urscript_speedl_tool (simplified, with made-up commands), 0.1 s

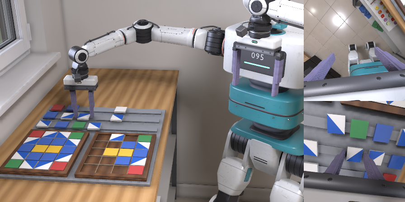R -298 753 1546, 0 100 0, -99 0 10, 57. L 314 504 1213, 0 100 0, -73 0 68, 128. Base. Camera 787, -1 41 91, 100 2 0

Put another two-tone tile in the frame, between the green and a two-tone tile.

right: speedl(in_tool([0.000, 0.000, 0.000, 0.00, 0.00, 0.00]), a=5)
right: rq_move(171)
left: speedl(in_tool([0.000, 0.000, 0.000, 0.00, 0.00, 0.00]), a=5)
left: rq_move(0)
set_base([0.000, 0.000, 0.00])
